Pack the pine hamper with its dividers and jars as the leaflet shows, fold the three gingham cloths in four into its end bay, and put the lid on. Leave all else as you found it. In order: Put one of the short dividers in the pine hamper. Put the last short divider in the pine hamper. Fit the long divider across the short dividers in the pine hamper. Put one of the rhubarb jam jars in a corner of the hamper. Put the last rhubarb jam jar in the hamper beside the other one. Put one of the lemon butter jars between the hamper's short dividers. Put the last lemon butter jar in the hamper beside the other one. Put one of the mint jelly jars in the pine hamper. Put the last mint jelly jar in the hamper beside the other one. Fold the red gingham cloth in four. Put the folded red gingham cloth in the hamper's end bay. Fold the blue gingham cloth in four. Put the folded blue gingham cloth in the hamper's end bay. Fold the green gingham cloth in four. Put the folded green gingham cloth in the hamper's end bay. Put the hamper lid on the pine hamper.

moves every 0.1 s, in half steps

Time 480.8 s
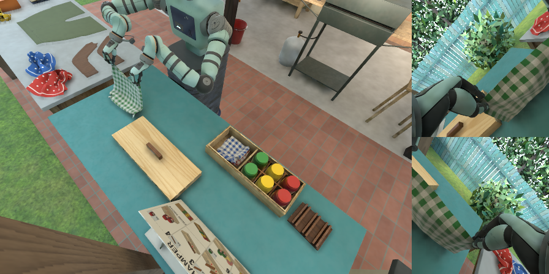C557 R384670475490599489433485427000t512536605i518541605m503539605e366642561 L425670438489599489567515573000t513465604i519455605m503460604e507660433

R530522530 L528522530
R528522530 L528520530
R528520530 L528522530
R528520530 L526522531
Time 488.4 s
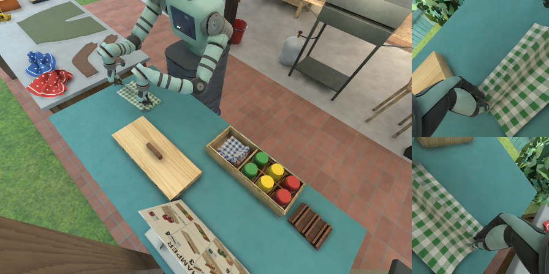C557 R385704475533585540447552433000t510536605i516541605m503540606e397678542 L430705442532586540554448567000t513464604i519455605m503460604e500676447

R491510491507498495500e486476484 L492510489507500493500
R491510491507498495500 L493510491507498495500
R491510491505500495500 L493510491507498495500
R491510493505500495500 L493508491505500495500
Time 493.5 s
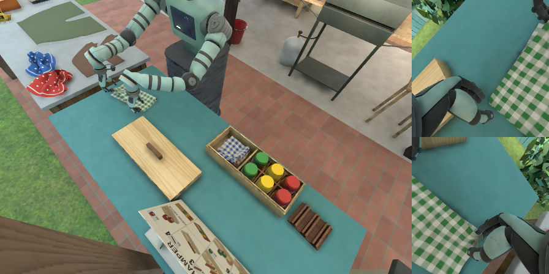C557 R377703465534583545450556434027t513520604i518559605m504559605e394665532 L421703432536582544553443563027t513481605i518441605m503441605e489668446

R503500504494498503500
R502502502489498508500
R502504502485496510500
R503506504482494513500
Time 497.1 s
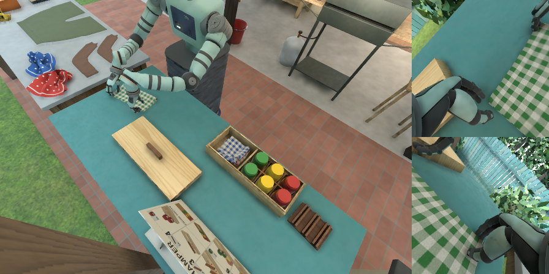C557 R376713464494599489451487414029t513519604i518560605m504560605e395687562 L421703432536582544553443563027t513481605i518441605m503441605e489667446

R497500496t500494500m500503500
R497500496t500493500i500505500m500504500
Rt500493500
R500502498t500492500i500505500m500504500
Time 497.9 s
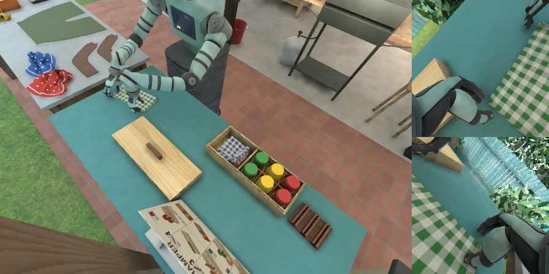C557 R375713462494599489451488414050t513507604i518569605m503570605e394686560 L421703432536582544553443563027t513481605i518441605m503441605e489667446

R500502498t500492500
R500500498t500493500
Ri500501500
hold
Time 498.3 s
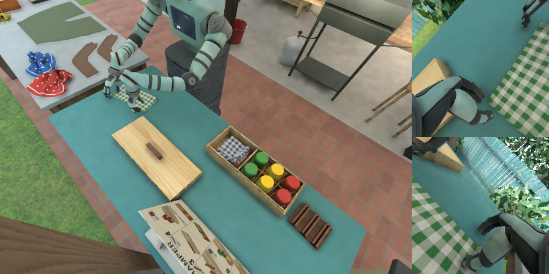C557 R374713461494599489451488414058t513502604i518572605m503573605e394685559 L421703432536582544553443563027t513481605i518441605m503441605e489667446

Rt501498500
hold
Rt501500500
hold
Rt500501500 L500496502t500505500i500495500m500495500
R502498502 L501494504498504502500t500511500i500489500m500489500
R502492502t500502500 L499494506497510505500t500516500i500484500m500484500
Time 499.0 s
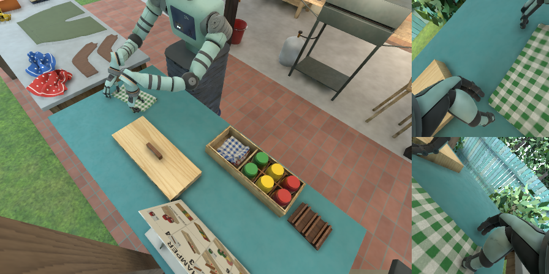C557 R374713461494599489451488414058t513503604i518572605m503573605e394685559 L421703432536583542555444562041t513487605i518434605m503434606e489668446

R502484502 L497492508497514506500t500518500i500483500m500483500
R503478504t500502500 L493490511495518507500t500515500i500486500m500486500
R505474505500494500500t500502500 L494490513495522509500
R509474507502488500500t500496500i500506500m500506500 L492490515495526511500
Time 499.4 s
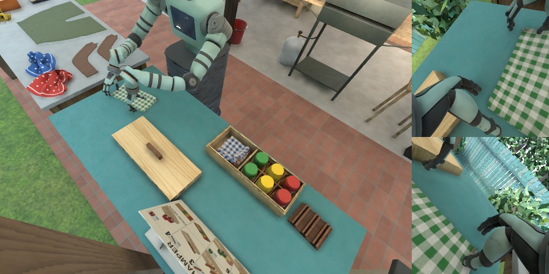C557 R375709462494599489454488412056t513505604i518573605m503573605e393685559 L419702434537587534567450555075t513505605i518417605m503418606e490669446

R514478510504480499500t500491500i500511500m500510500 L492490513495526511500
R518480512504474499500 L492490513495526511500
R520482513504470499500 L492488513495526511500
R522482515504468499500 L492488513495526511500
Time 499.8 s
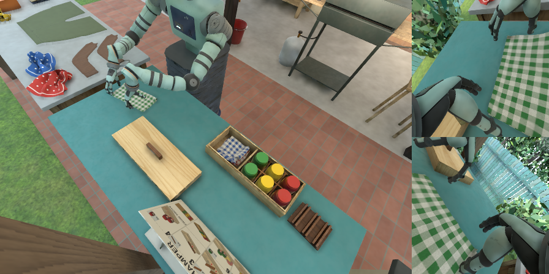C557 R379705465496600491472490404075t513496604i518583605m503583605e390683562 L417700436536591523581458542075t513505605i518417605m503417606e491670447

R520482515504466499500 L494490513495526511500
R522482515506466499500 L494490513493524511500
R522482515506466499500 L492490513493524511500
R522482515506466499500 L492490513495526511500
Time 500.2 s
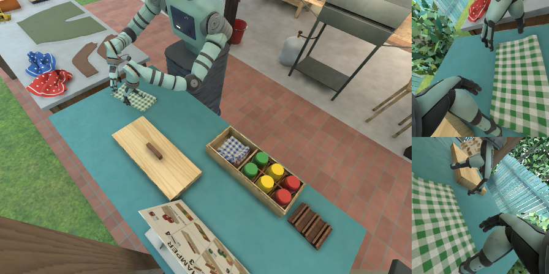C557 R383702468498600494498494400075t513496604i518583605m503583605e385679564 L415699439531594512590467527075t513505605i518417605m503417606e492671447

R522482515506466497500 L494490513495526511500
R522482515506466497500 L494490513495526511500
R524482515504466499500 L492492515497526510500
R524486513504466499500 L490498515499524510500
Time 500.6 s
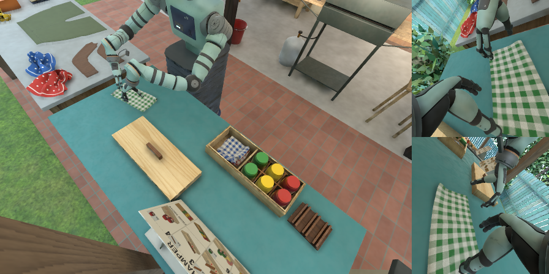C557 R388699471499600497524498403075t513496604i518583605m503583605e381675565 L412698441525597503596475509075t513505605i518417605m503417606e493672448

R525492509504466499500 L486502516499524510500
R529498504504466499500 L484506516499526510500
R530504500502466500500 L484508516502526512500
R532508496502466500500 L484508516504526512500
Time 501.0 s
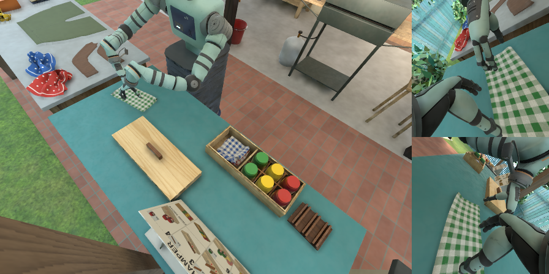C557 R393699472500600499545499411075t513496604i518583605m503583605e381673562 L409699444519598500598481492075t513505605i518417605m503417606e492674449

R534510495502468500500 L482508517503526510500
R534510495500468500500 L482508517501526510500
R534510495500466500500 L484508516502526512500e488506516
R534512495500466500500 L484510518504526512500e486506518
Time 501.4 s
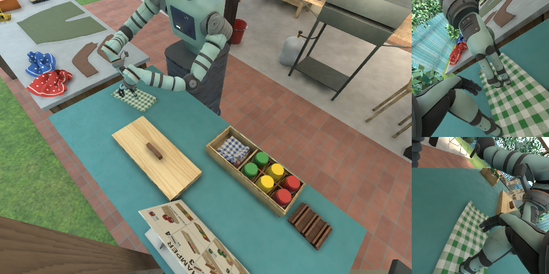C557 R401702470500600500569500427075t513496604i518583605m503583605e382673557 L403702448509600499595491470075t513505605i518417605m503417606e490675452

R534512495500466500500 L482510517503526510500
R532510496500468500500 L484508516501524510500
R528510496500472502500 L486506514501522510500
R522506497500478502500 L489504512501518508500
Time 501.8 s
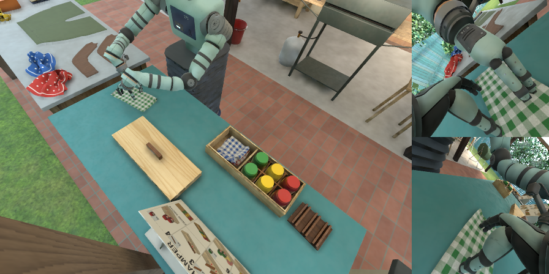C557 R407705469499600500582500443075t513496604i518583605m503583605e385673552 L400705451503600499589497455075t513505605i518417605m503417606e487675454

R516502500502486500500 L493502509501512504500
R510500501500492500500 Le495492495
hold
R502498502500500500500 L502498502500500502500
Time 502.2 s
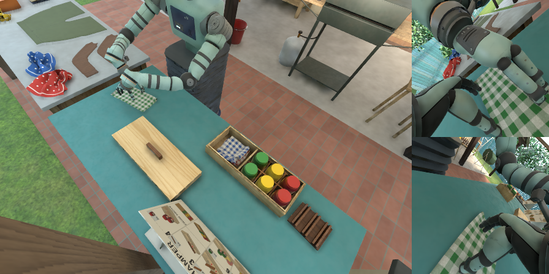C557 R409706469499600500586501450075t513496604i518583605m503583605e386673550 L398705452501600499586499450075t513505605i518417605m503417606e487674454

hold
L502496502
L502496502
R500500500 L502500502
R500504500 L502504502
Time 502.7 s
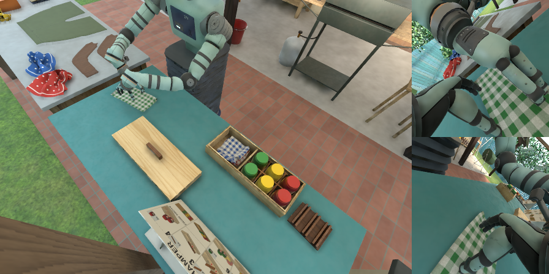C557 R409706469499600500586501449075t513496604i518583605m503583605e386673550 L398706452501600499586499450075t513505605i518417605m503417606e487674454

R502506502 L500508502
R502508502 L500510502
R500512502 L500512502
R500514502 L500514502
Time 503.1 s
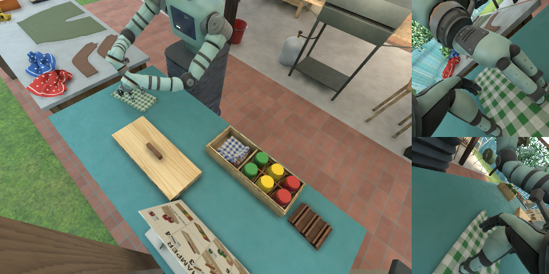C557 R409709469499600500586501450075t513496604i518583605m503583605e386674550 L398709452501600499586499450075t513505605i518417605m503417606e487675455

R500514502 L500514502500502500500e496496499
R500512502 L500514502e497494494
R502510502 L502512502e499494494
R502508500 L503508504e497496496
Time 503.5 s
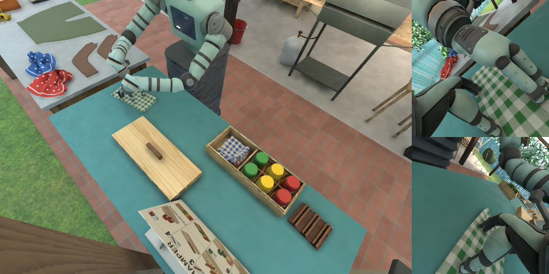C557 R409712469499600500586501449075t513496604i518583605m503583605e388675551 L398712452501600499586499449075t513505605i518417605m503417606e487675454

R502504500 L502504502
R500502502502502502500 L502502502
hold
R500496502500500500500
hold
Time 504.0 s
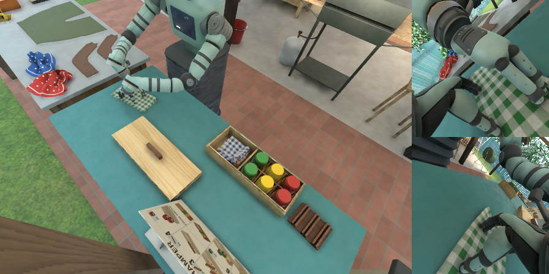C557 R409713469499600501586501449075t513496604i518583605m503583605e388676550 L398713452501600500586499449075t513505605i518417605m503417606e487675454

hold
R502498502
R502500502 L502500502
R502502502 L502504502
R502502500 L502504500
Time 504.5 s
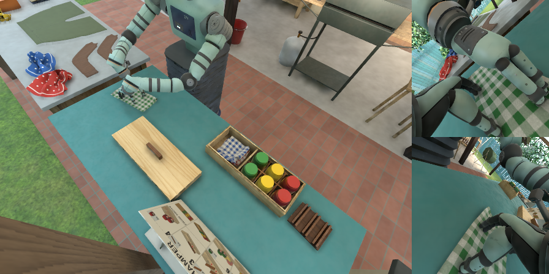C557 R409714469499600501586501449075t513496604i518583605m503583605e388676551 L398714452500600500586499449075t513505605i518417605m503417605e487675454

R500504500 L502506500500500498500i500501500
Lt500496501i500504501m500502500
R500502502t500502500m500499500 Lt500491501i500507501m500504500
Rt500507501i500497501m500497501 Lt500488502i500508501m501505501
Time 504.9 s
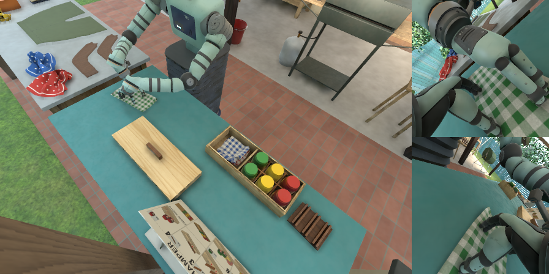C557 R409714469500600500586501449075t513496604i518584605m503583605e388676551 L398714452500600500586500449073t513504605i518419606m503417605e487675454

Rt500502500i500498500m500498500
Rt500503500 L502504502t500491501i500506501m500505501
R500502500t500507501i500496501m500496501 L502504502t500493500i500504500
R500502500t500512501i500493501m500494501
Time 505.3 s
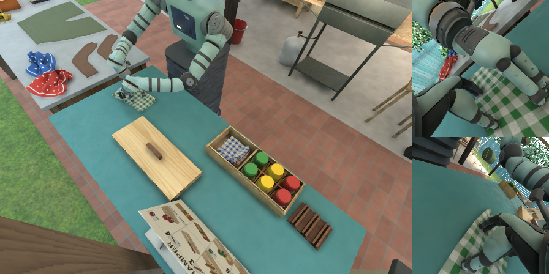C557 R409714469500600500586500449068t513501605i518582606m503582605e388676551 L398714453501600500586499449059t513494607i518425607m503421605e487675454

Rt500512501i499492501m500494501 L502502500i500503500
Rt500509500i499493500 Lt500495500i500503500m500503500
Rt500507499i500494500m500496500 L502504500t500496499m500504500
Rt500506499i500495500m500496500 Li500503500
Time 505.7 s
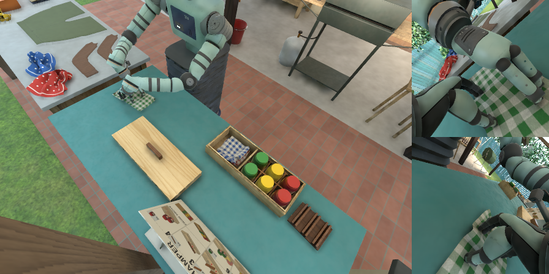C557 R409714469500600501586501449052t513511605i517575606m503576605e388676550 L398714452501600500586499449053t513491606i518428606m503423605e487675454

Rt501507499i500493500m500494500 Lt500496499m500503500
Rt501506499i500492499m500493500 L502502500t500495499i500505499m500505500
Rt500507499i500490499m500492500 Lt500494499i500507499m500506500
Rt500505499m500493500 Lt500492499i500509499m500508500
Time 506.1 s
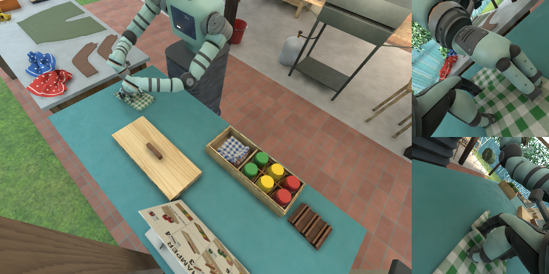C557 R409714469500600500586500449038t513518604i517569605m503569605e388676550 L398714452501600500586499449044t513486605i518432606m503428605e487675454

Rt500505499i500493499m500493499 L502502502t501491499i500510499m500509500
Rt500502500i500495500m500495500 L502504502m500509500
Rt500499500 Lt500497499m500507500
Ri500498500 Li500503500m500505500
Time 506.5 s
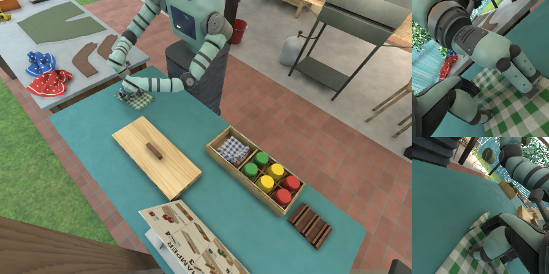C557 R409714469500600501586500449029t513522604i517564605m503563605e388676550 L398714452501600500586499449027t513479604i518441605m503437604e487675454

Rt500498500 Lt500501500i500501500
Rt500496500i501500500 Lt500503501i500498501m500499501
Rt500494501m500502501 Lt499506501i500495501m500497501
R500504502i500501501 Lt499506501i500494501m500496501
